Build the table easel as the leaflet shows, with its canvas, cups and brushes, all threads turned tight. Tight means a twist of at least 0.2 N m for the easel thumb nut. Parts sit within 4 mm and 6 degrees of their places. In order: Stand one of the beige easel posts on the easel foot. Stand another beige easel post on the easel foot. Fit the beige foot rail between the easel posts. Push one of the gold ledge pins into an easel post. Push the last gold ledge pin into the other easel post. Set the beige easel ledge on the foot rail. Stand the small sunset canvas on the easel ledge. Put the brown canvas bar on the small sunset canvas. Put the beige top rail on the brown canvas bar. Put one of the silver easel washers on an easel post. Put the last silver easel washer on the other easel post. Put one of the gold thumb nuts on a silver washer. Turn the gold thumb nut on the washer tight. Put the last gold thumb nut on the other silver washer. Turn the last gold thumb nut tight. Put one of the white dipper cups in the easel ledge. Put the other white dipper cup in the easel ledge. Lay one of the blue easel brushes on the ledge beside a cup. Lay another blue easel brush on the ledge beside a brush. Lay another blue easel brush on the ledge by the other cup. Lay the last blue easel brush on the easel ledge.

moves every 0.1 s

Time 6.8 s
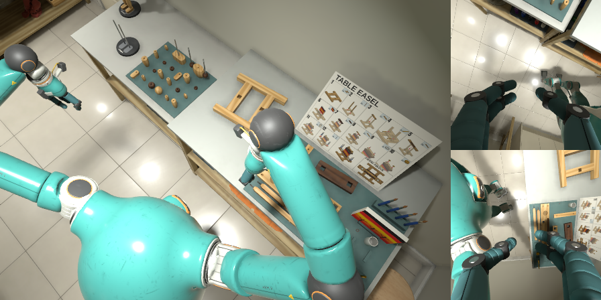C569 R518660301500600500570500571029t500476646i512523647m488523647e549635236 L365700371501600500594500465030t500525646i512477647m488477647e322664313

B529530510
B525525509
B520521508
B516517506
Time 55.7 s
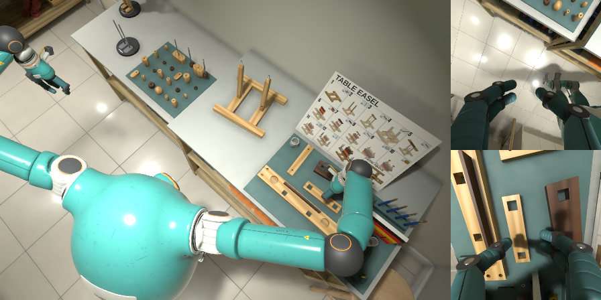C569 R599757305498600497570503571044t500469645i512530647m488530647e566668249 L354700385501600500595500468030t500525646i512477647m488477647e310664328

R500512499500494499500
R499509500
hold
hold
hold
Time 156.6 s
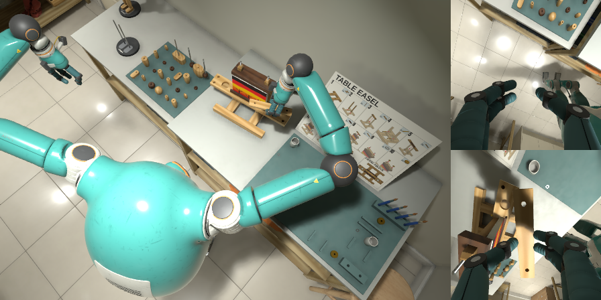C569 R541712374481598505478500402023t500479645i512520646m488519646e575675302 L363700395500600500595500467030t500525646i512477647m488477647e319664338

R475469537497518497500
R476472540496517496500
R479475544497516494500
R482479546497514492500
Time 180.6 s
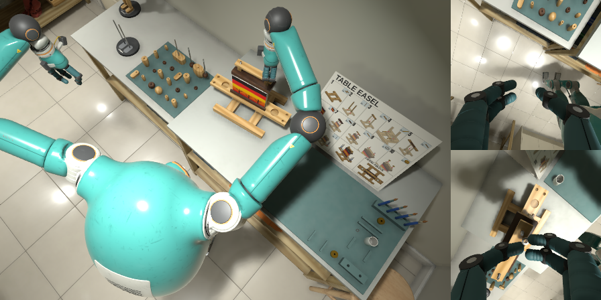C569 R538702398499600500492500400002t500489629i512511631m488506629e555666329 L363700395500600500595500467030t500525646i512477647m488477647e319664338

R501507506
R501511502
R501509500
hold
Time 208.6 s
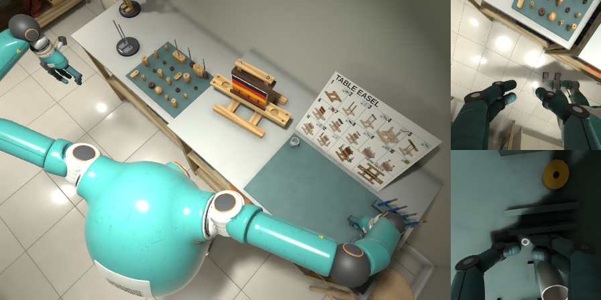C569 R627773267503600499568498427013t500484629i512515630m488515630e571672243 L363700395501600500595500467030t500525646i512477647m488477647e319664337

hold
hold
Rt500499500
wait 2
Rt500505500i500495500m500495500
hold
Ri500495500
Rt500503500i500495500m500495500
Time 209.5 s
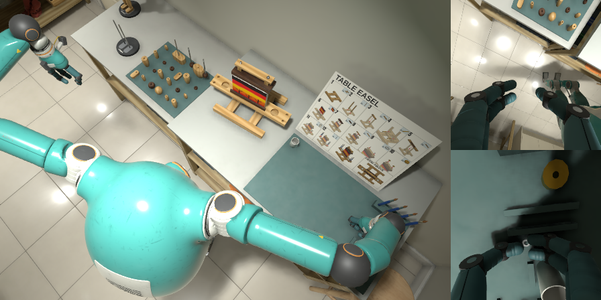C569 R627773267503600499568498427004t500489629i512510630m488510630e571672243 L363700395501600500595500467030t500525646i512477647m488477647e319664338

Rt500503500i500495500m500495500
R500501500i500495500
Rt500503500m500496500
Rt500504500
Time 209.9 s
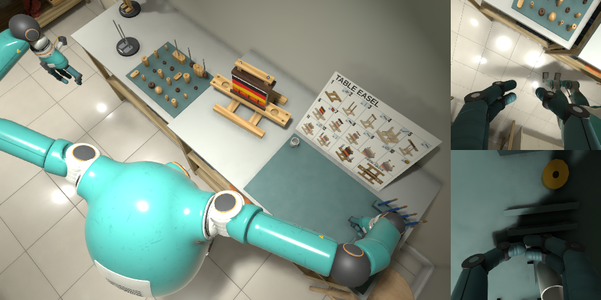C569 R627773267502600499568498427000t500492629i512505630m488505630e571672243 L363700395501600500595500467030t500525646i512477647m488477647e319664337

Rt500501500i500501500m500501500
Ri500498500m500499500
Rt500501499i500497499m500498499
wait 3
Ri500500499m500499500
Rt500497501i500505501m500504501
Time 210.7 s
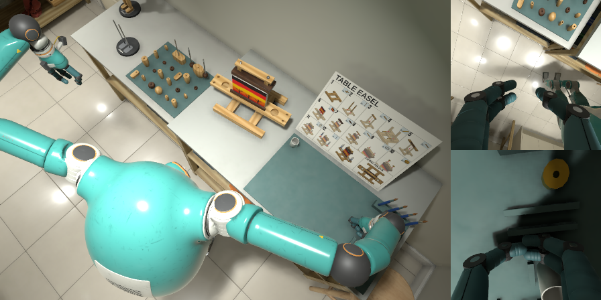C569 R627774267502600499568498427000t500493628i512503629m488504629e571672243 L363700395501600500595500467030t500525646i512477647m488477647e319664337

Rt500492501i500510501m500510501
Rt500491502i500511501m500511501
Rt500491501i500510501m500511501
Rt500493501i500508501m500508501
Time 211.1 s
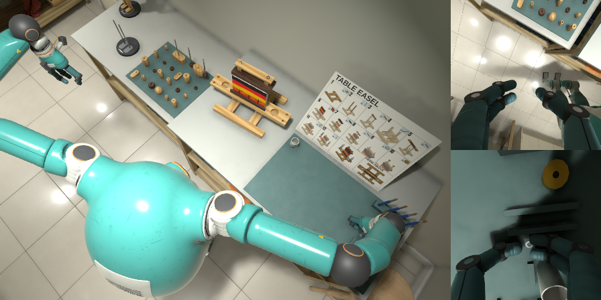C569 R627773267502600499568498427012t500485629i512514630m488514630e571672243 L363700395501600500595500467030t500525646i512477647m488477647e319664337

Ri500503501m500506501
Rt500496501i500502500
Rt500498501
Rm500501500
Rt500502500i500499500m500500499
Rt500505499i500497499m500497499
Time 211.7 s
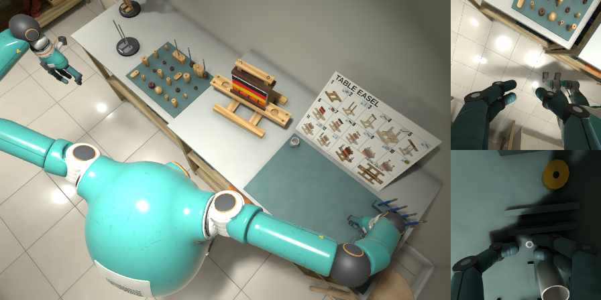C569 R627773267502600499568498427017t500482629i512516630m488518630e571672243 L363700395501600500595500468030t500525646i512477647m488477647e319664337

Rt500508497i500494498m500495498
R500498500t500509496i500493497m500493498
R500492500t500506497i500495498m500495498
R500488499t500495503i500503502m500501502
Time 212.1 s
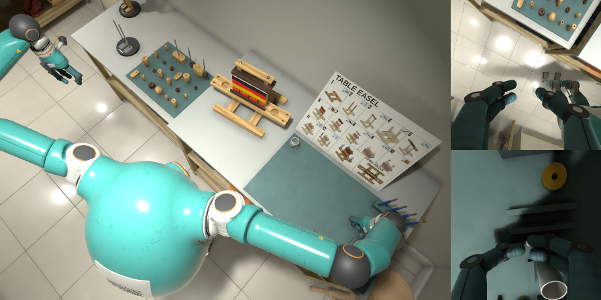C569 R627771267502600499568498427002t500491625i512510628m488512628e570672243 L363700395501600500595500467030t500525646i512477647m488477647e319664338

R500488499t500493504
R500491499
hold
hold
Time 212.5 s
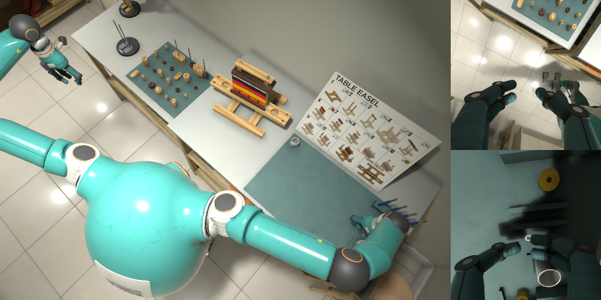C569 R627768267503600499568498427013t500484629i512514631m488514631e569671241 L363700395501600500595500467030t500525646i512477647m488477647e319664337

hold
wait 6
R501500497
R502500494500500501500
hold
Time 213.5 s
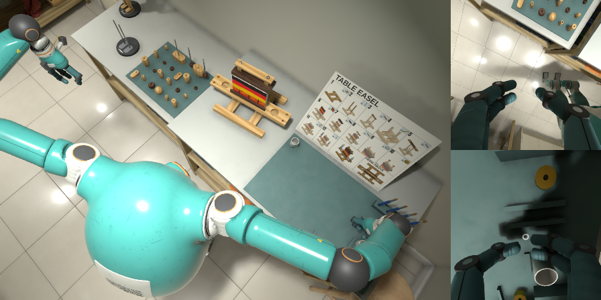C569 R627768266502600499568498427013t500484630i512515631m488514631e569671241 L363700395501600500595500467030t500525646i512477647m488477647e319664337

hold
hold
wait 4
R499505499500499499500
R499510499
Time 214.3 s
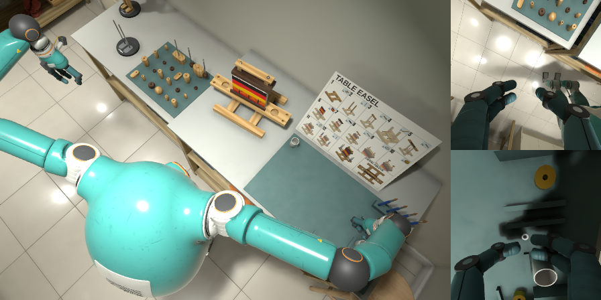C569 R627769266502600499568498427013t500484630i512515631m488514631e569671241 L363700395501600500595500467030t500525646i512477647m488477647e319664337

R499510499
R500508500
R500506500
R500505500
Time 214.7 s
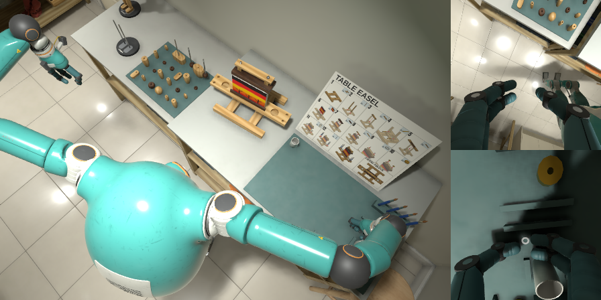C569 R627773265502600499569498427013t500484630i512515631m488514631e570672243 L363700395501600500595500467030t500525646i512477647m488477647e319664337

R500503500
hold
hold
Rm500501500
Ri500501500
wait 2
Rt500504500i500496500m500496500
Rt500505500
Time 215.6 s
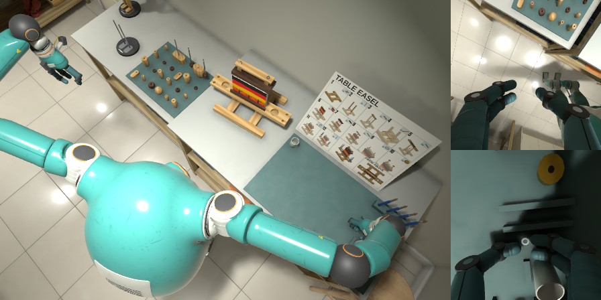C569 R627773265503600499569498427013t500484629i512515630m488515630e570672243 L362700395501600500595500467030t500525646i512477647m488477647e319664337

Ri500495500m500495500
Rt500503500i500495500m500495500
R500501500t500503501
Rt500498500i500501500m500496500
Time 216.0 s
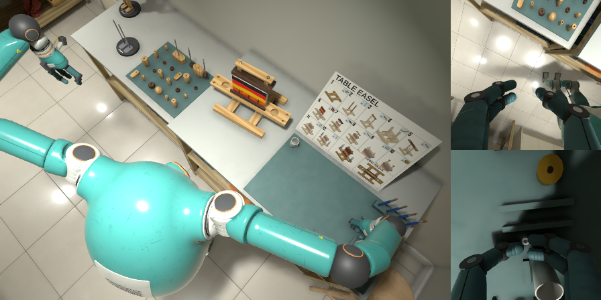C569 R627773265503600499569498427004t500489630i512511631m488508630e570672243 L362700395501600500595500467030t500525646i512477647m488477647e319664338

Rt500498500i500501500m500495500
Rt500501499i500498499m500500499
Rt500503499i500497499m500500499
hold
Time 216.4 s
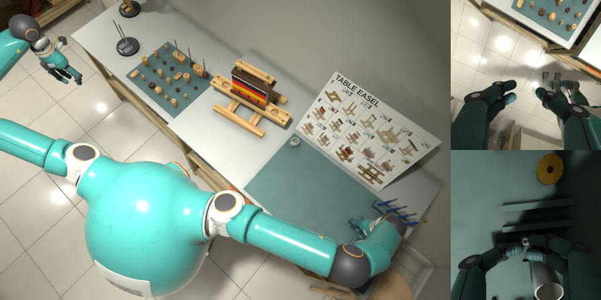C569 R627773265503600499569498427003t500488629i512511630m488507629e570672243 L362700395501600500595500467030t500525646i512477647m488477647e319664338

hold
Ri500496499
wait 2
R500497500
R500494500
R500491500
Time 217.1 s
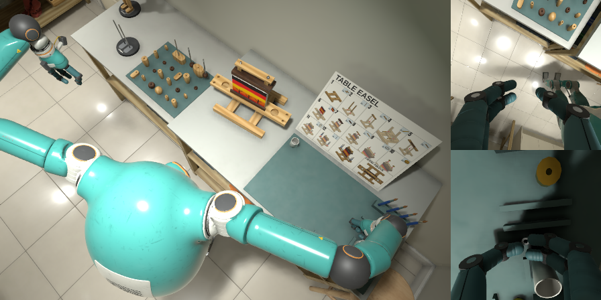C569 R627772265502600499569498427003t500489629i512511631m488507629e570671242 L363700395501600500595500467030t500525646i512477647m488477647e319664338

R499490502
R496488508501499501500
R492486514501498502500
R486482525501496503500
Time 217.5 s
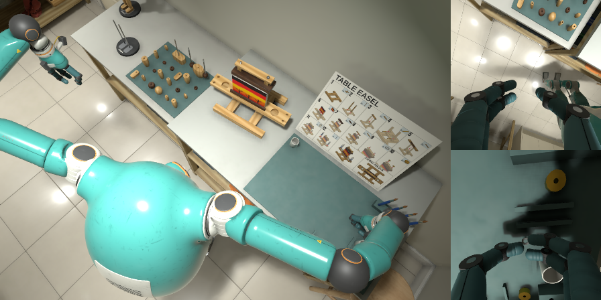C569 R625766270501600500570500429003t500489629i512511631m488507629e568670240 L363700395501600500595500468030t500525646i512477647m488477647e319664337

R480480535501495504500
R475479541501494504500
R473478543501494504500
R472478543501494504500e502502502
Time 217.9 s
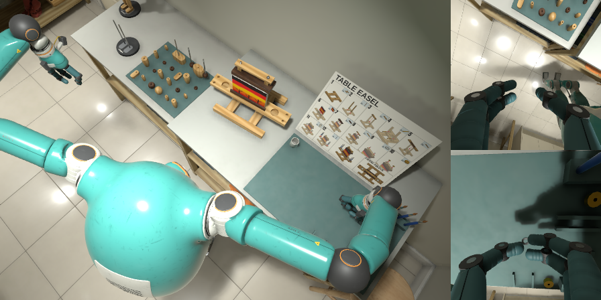C569 R614757288495600502576505435003t500489629i512511631m488507629e568668241 L363700395500600500595500468030t500525646i512477647m488477647e319664338

R471479543502494505500
R471479543502495505500
R470479542501495505500
R469479542501495504500
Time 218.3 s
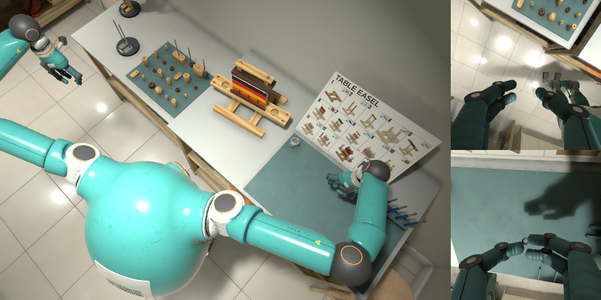C569 R601748307488599503580512442003t500489629i512511631m488507629e570669244 L363700395500600500595500467030t500525646i512477647m488477647e319664338

R469480542501495504500
R468480541501496504500i500495497m500499500
R468480541501497503500
R467480541501497503500
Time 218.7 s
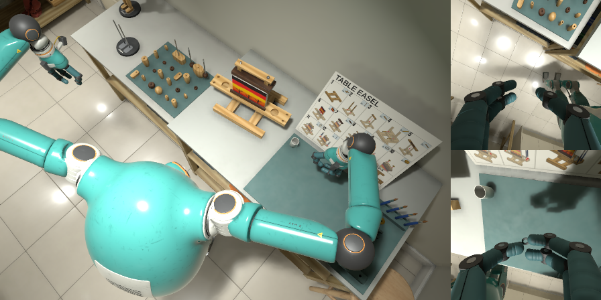C569 R587739325483598503583516447002t500488629i512511631m488506629e574671252 L363700395500600500595500467030t500525646i512477647m488477647e319664338

R467480540500497503500
R466479540500497503500
R466479540
R466480539501499501500
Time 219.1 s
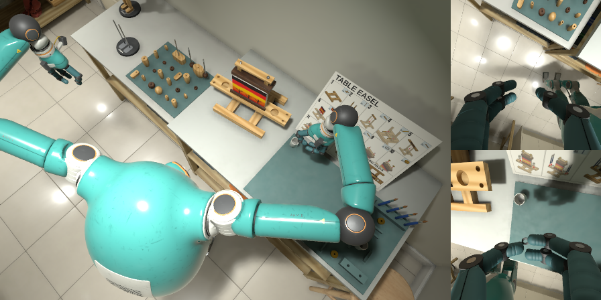C569 R574731340480598503584519449002t500488629i512511631m488506629e578674265 L363700395500600500595500467030t500525646i512477647m488477647e319664338

R465480539
R465480539500500501500e502502540
R465480539e498497544
R464480539500501500500e495496545
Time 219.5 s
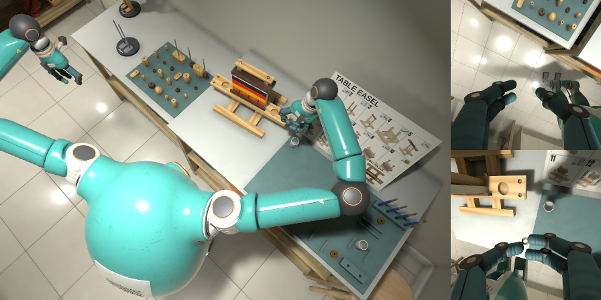C569 R557722360478598503584520450002t500488629i512511631m488506629e579674283 L363700395500600500595500467030t500525646i512477647m488477647e319664338

R464481539500502499500
R464481539500503498500
R464482539499504498500
R465482540499505497500
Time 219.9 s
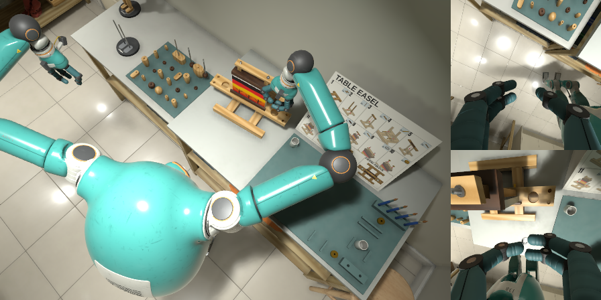C569 R541714377481598502582517445002t500488629i512511631m488506629e574673304 L363700395500600500595500467030t500525646i512477647m488477647e319664338

R465482541499506497500
R465483542500507496500
R466484542500508495500
R467485543499509493500
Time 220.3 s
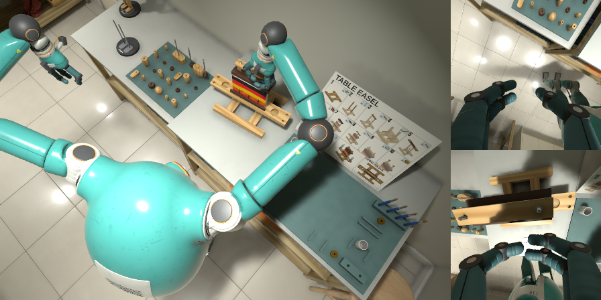C569 R527706395487599502576511436002t500488629i512511631m488506629e560669325 L363700395500600500595500467030t500525646i512477647m488477647e319664338

R468487544498510493500
R472489543499510493500
R477492538499510493500
R485497528499507495500
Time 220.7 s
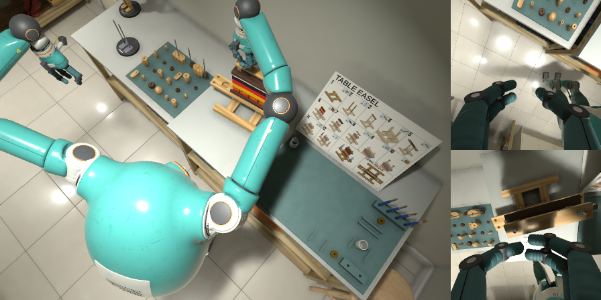C569 R516702413497600500567502426002t500488629i512511631m488506629e537665343 L363700395500600500595500467030t500525646i512477647m488477647e319664338

R492502518500505497500
R498507509
R500511503
R500509500
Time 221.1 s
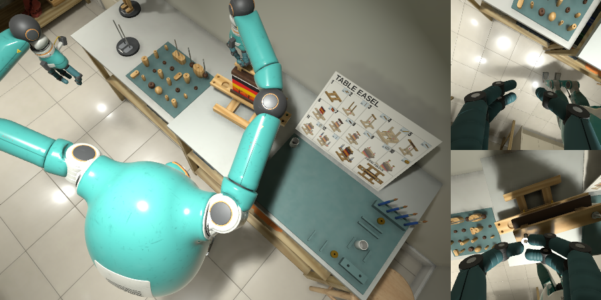C569 R515706416499600500565501424002t500488629i512511631m488506629e531666346 L363700394500600500595500467030t500525646i512477647m488477647e319664337

hold
hold
hold
hold
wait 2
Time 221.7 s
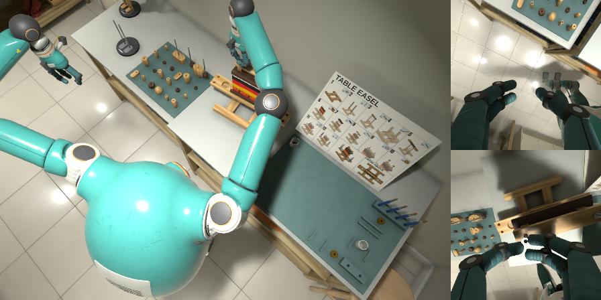C569 R514706416499600500565501424002t500488629i512511631m488506629e532667346 L363700395501600500595500468030t500525646i512477647m488477647e319663337

R501502500500500497500
R501503500501500495500
R500503500
R500502500
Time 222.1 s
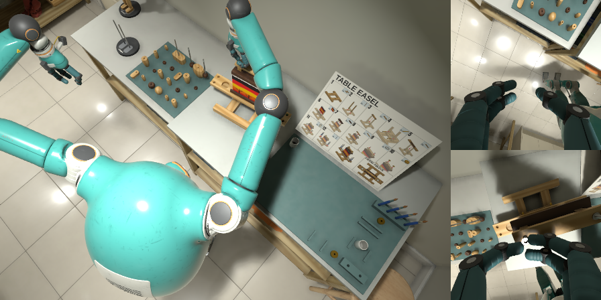C569 R515707416504600501565498424002t500488629i512511631m488506629e532666346 L363700395501600500595500468030t500525646i512477647m488477647e319663337

R501503500
R500503500
R500504500
R500504500
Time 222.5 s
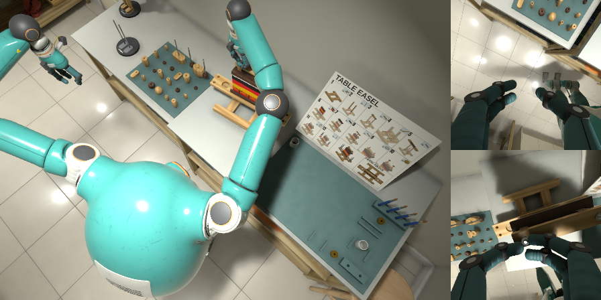C569 R515709416503600501565499424002t500488629i512511631m488506629e532667346 L363700395501600500595500468030t500525646i512477647m488477647e319663337

R500505500
R500505500
hold
hold
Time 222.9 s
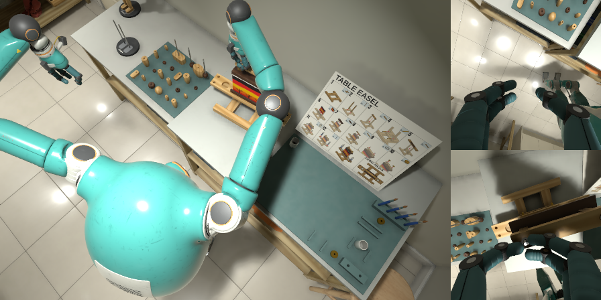C569 R515710416503600501565498424002t500488629i512511631m488506629e533668346 L363700395501600500595500467030t500525646i512477647m488477647e319664337

R500500500
hold
Rt500502499
Rt500501500i500499499
Rt500499500i500501500m500501500
Rt500498500i500503500m500502500
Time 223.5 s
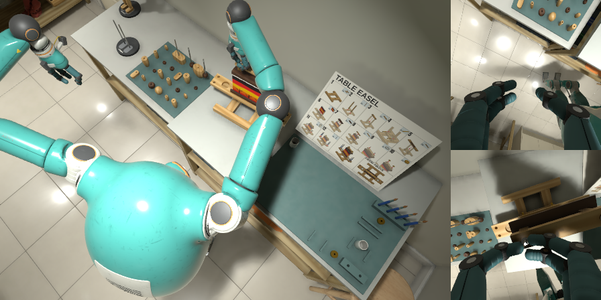C569 R515710416503600501565499424003t500488630i512510631m488506629e533668346 L363700395501600500595500467030t500525646i512477647m488477647e319663337

Rt500496500i500504500m500504500
Rt500496500i500504500m500508501
hold
hold
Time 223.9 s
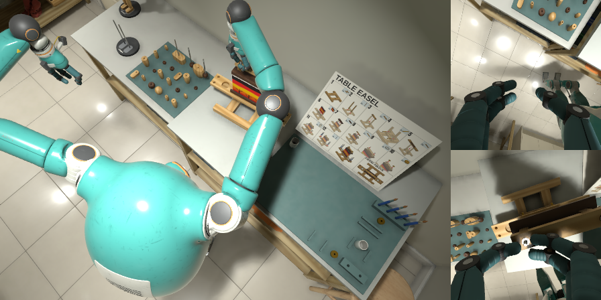C569 R515710416503600501565499424011t500485630i512514631m488511630e533668346 L363700395501600500595500467030t500525646i512477647m488477647e319663337

Rm500503501
hold
hold
hold
R500491500
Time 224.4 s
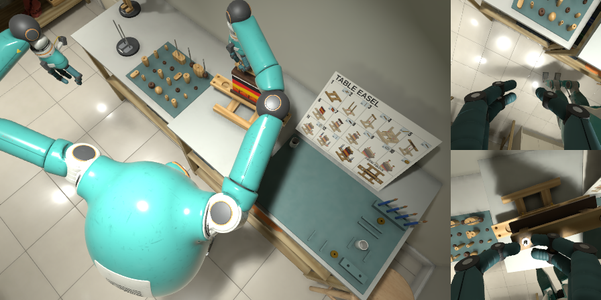C569 R515710416503600501565499424014t500484629i512515631m488515631e533668346 L363700395501600500595500467030t500525646i512477647m488477647e319663337

R499483500
R498481500
R499485500
R500490500
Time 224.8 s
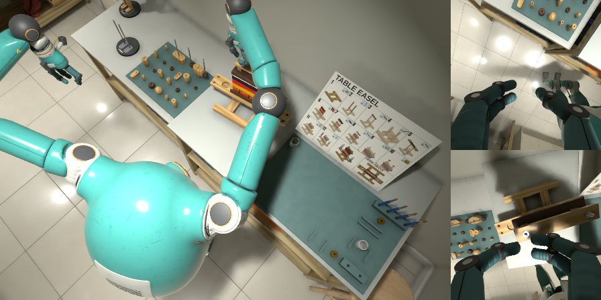C569 R515702416503600501565499424014t500484629i512515631m488515631e530665346 L363700395501600500595500468030t500525646i512477647m488477647e319663337

hold
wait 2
Rt500498502i500502502m500502502
Rt500486512i500514511m500515511
Rt500465519i500536518m500536518
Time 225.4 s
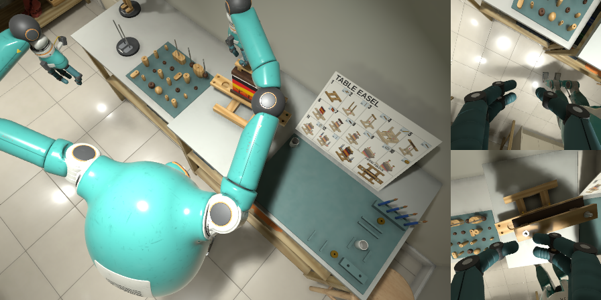C569 R515702416503600501565499424028t500477637i512522638m488522637e529664346 L363700395501600500595500467030t500525646i512477647m488477647e319663337

Rt500453515i500549514m500549514
Rt500458505i500544505m500544505
hold
Rt500485497i500513498m500513498
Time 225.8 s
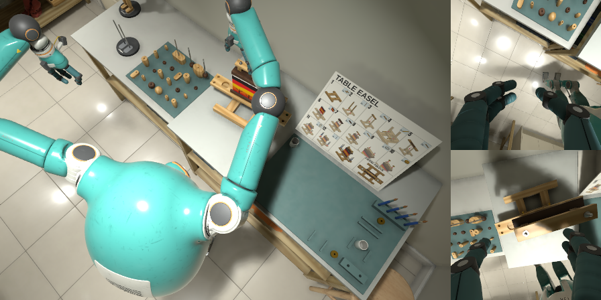C569 R515702416503600501565499424123t500430647i512570648m488570647e529664346 L363700395501600500595500467030t500525646i512477647m488477647e319663337

hold
Rt500496499
hold
R502500495500500501500t500509500i500492500m500492500
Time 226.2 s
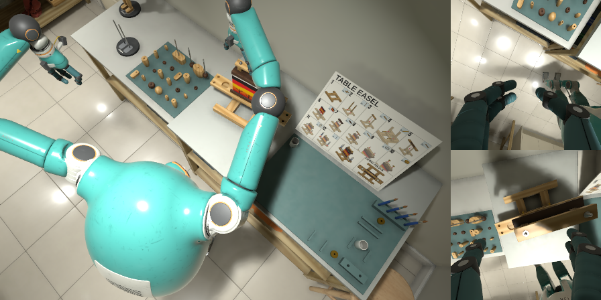C569 R515702416503600501565499424126t500425645i512574647m488574647e529664346 L363700395501600500595500468030t500525646i512477647m488477647e319663337

R505500485500499504500t500512500i500488500m500488500e524498487
R511501471499497508500t500512499e541500478
R518503458498495511500t500509499i500491499m500490499e553503467
R523506452498494513500t500507500i500490499m500490499e556508461
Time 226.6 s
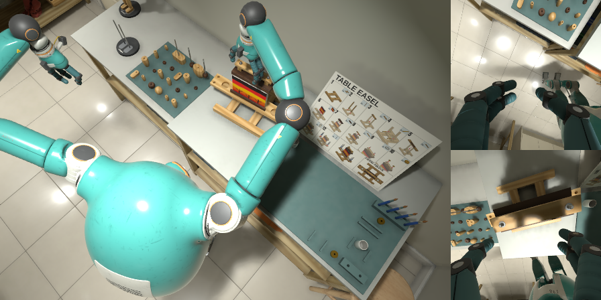C569 R520703402491600500568506427103t500440645i512560647m488559647e545664337 L363700395501600500595499467030t500525646i512477647m488477647e319664337

R527509452498495512500t500506500i500490499m500489499
R531513454498496510500t500506500i500489500m500488500
R533515457498496509500t500506500i500488500m500487500
R536516458498497507500t500507500i500487500m500487500
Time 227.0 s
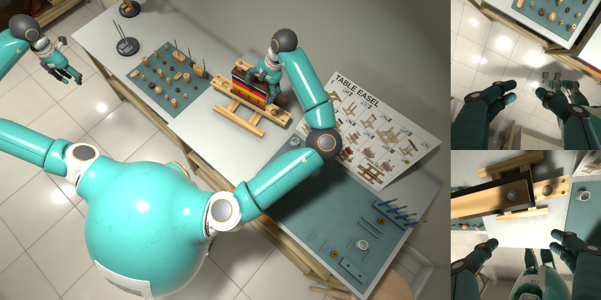C569 R533708382477597498571515431082t500447645i512546647m488545646e565670318 L363700395501600500595499467030t500525646i512477647m488477647e319663337

R537517460498499505500t500508500i500488500m500488500
R537518462498500503500t500508500i500488500m500488500
R538518463498500502500t500509500i500488500m500488500
R539518463t500509500i500489500m500495500
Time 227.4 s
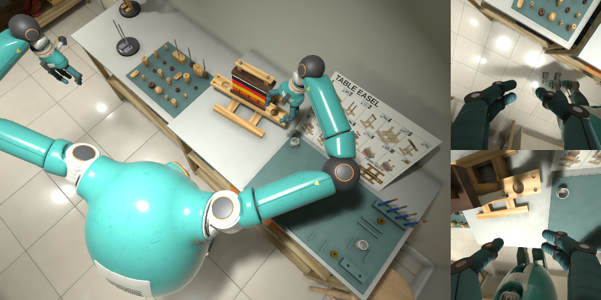C569 R549716365473596496570517431058t500456646i512532647m488531646e576674299 L363700395501600500595499468030t500525646i512477647m488477647e319663337

R539518464499501500500t500509500i500495500m500495500
R539518465t500512500i500496500m500497500
R540518465499501499500t500512500
R540518465499502498500t500506499i500493499m500494499
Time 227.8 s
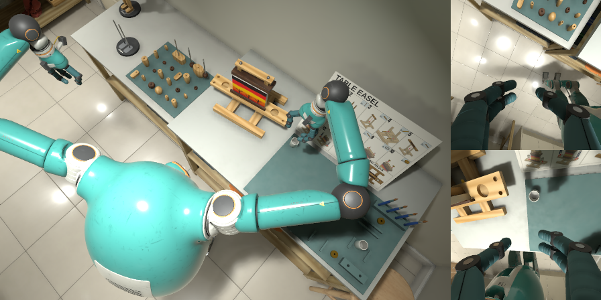C569 R566724350474597496569515430041t500469646i512527647m488528646e579675281 L363700395501600500595499468030t500525646i512477647m488477647e319663337

R540518465499503498500t500502500i500499500m500499500
R540517466500503497500t500506499i500496499m500496499
R540517466500503497500t500514497i500492498m500492498
R540517466500502497500t500501500i500502500m500501500
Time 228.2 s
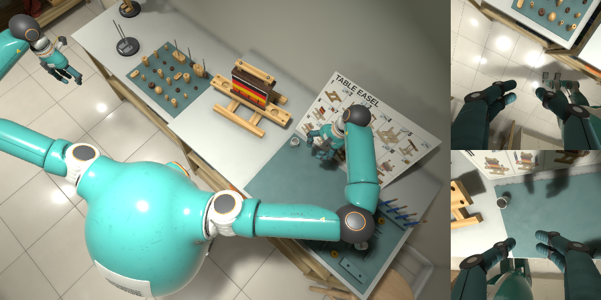C569 R583731334478597496567512427027t500478644i512521645m488522645e578674267 L363700395501600500595499468030t500525646i512477647m488477647e319663337

R540517465500503497500t500497501i500504501m500503501
R540517465500503496500
R540517466500503496500
R540516466500503496500e496500485
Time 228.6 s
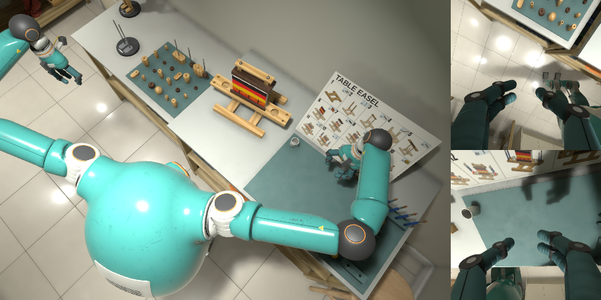C569 R601738319483599497564509424037t500472645i512526647m488526646e576672257 L363700394501600500595499468030t500525646i512477647m488477647e319663337

R541516465500504495500
R540516465500504495500
R540516464500503495500
R540516465500503495500
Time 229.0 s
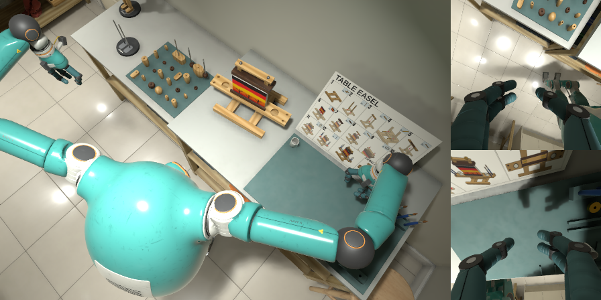C569 R616744305489599498561505421037t500472645i512527647m488526646e574672253 L363700394501600500595499467030t500525646i512477647m488477647e319664337

R540516466500504495500
R540516466500504495500
R540517466500504495500
R539516466500504496500
